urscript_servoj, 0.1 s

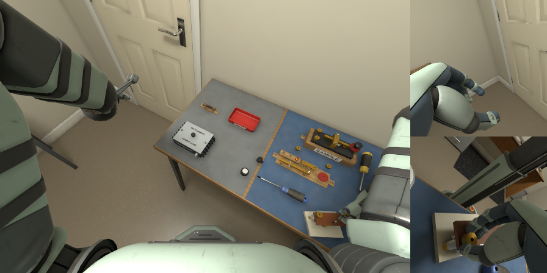R joints 101 33 -50 89 -58 -44 -156, 219 -478 85, 1 0 -100, -64 77 -1, 15, tips 13 24 105, 21 51 106, 5 54 105, -8 33 55. L joints 151 -7 -1 127 20 27 70, 540 262 330, 53 -19 -83, -56 -81 -18, 18, tips 13 -18 105, 13 -61 106, 6 -37 62, -9 -34 55. Torso joints 830. Base. Head 0 58. Camera 123 -2 746, 53 0 -85, 0 -100 0
servoj([1.7621, 0.5805, -0.8657, 1.5589, -1.0127, -0.7634, -2.7226]) # right
rq_move(206) # right
set_thumb([0.013, 0.024, 0.105]) # right
set_index([0.021, 0.051, 0.106]) # right
set_middle([0.005, 0.054, 0.105]) # right
set_ring([-0.008, 0.033, 0.055]) # right
servoj([2.6356, -0.1138, -0.0119, 2.2224, 0.3535, 0.4638, 1.2153]) # left
rq_move(198) # left
set_thumb([0.013, -0.018, 0.105]) # left
set_index([0.013, -0.061, 0.106]) # left
set_middle([0.006, -0.037, 0.062]) # left
set_ring([-0.009, -0.034, 0.055]) # left
set_torso([0.830])
set_base([0.000, 0.000, 0.0000])
set_head([0.0006, 1.0134])

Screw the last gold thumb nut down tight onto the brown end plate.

servoj([1.7695, 0.5958, -0.8596, 1.5545, -1.0127, -0.7690, -2.7022]) # right
rq_move(255) # right
set_thumb([0.014, 0.037, 0.101]) # right
set_index([0.020, 0.048, 0.104]) # right
set_middle([0.005, 0.048, 0.103]) # right
set_ring([-0.008, 0.033, 0.053]) # right
set_index([0.012, -0.061, 0.105]) # left
set_head([-0.0015, 1.0109])
